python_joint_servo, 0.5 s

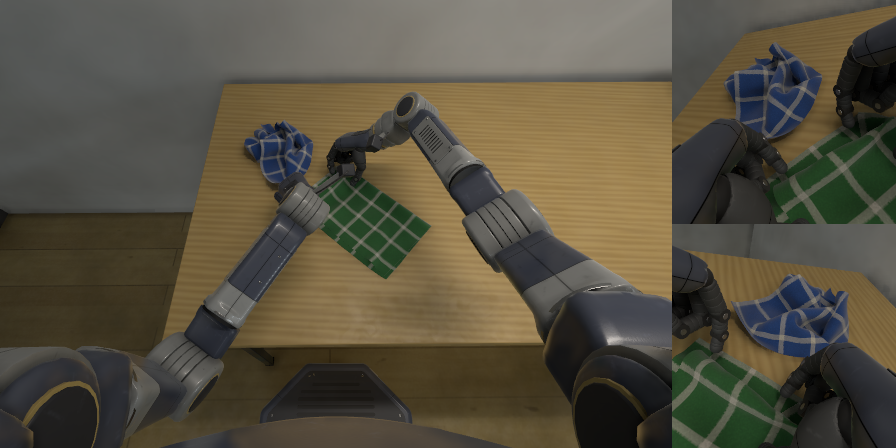R joints 4 56 -40 27 74 -63 -49, 607 -17 833, -26 19 -95, 58 82 1, 30, tips 15 16 125, 15 77 125, 6 44 75, -10 40 66, -22 39 59. L joints 1 16 -36 85 -23 -70 79, 530 57 834, 20 -24 -95, -82 -57 -3, 29, tips 15 -16 124, 15 -77 125, 6 -44 74, -10 -40 66, -21 -39 59. Torso joints 635. Base. Head 0 60. Camera 101 0 1479, 49 0 -87, 0 -100 0
right.servo_j([0.063, 0.971, -0.697, 0.472, 1.293, -1.104, -0.857])
right.gripper.move(0.030)
right.move_thumb(0.015, 0.016, 0.125)
right.move_index(0.015, 0.077, 0.125)
right.move_middle(0.006, 0.044, 0.075)
right.move_ring(-0.010, 0.040, 0.066)
right.move_little(-0.022, 0.039, 0.059)
left.servo_j([0.024, 0.271, -0.622, 1.492, -0.399, -1.217, 1.374])
left.gripper.move(0.029)
left.move_thumb(0.015, -0.016, 0.124)
left.move_index(0.015, -0.077, 0.125)
left.move_middle(0.006, -0.044, 0.074)
left.move_ring(-0.010, -0.040, 0.066)
left.move_little(-0.021, -0.039, 0.059)
torso.move(0.635)
base.move(0.000, 0.000, 0.000)
head.move(0.000, 1.050)

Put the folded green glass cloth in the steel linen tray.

right.servo_j([0.015, 0.998, -0.673, 0.364, 1.318, -1.075, -0.921])
right.move_thumb(0.015, 0.016, 0.124)
right.move_index(0.015, 0.078, 0.126)
right.move_ring(-0.010, 0.041, 0.066)
right.move_little(-0.021, 0.039, 0.059)
left.servo_j([0.033, 0.270, -0.616, 1.452, -0.400, -1.173, 1.378])
head.move(-0.001, 1.051)
